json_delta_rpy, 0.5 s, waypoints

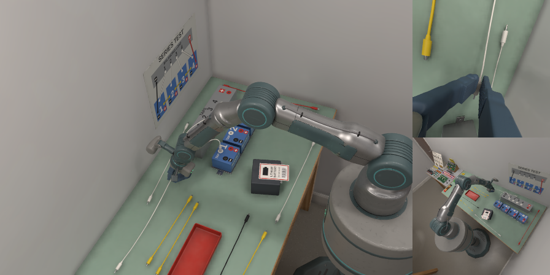R 759 169 52, 38 5 -92, 92 10 38, 7. Camera -12 893 1447, 41 -52 -75, -83 -56 -7

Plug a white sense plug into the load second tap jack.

{"arm": {"position": {"x": -32.6, "y": -23.7, "z": 180.2}, "rotation": {"roll": 14.8, "pitch": 8.1, "yaw": -5.6}, "grip": 0.06}}
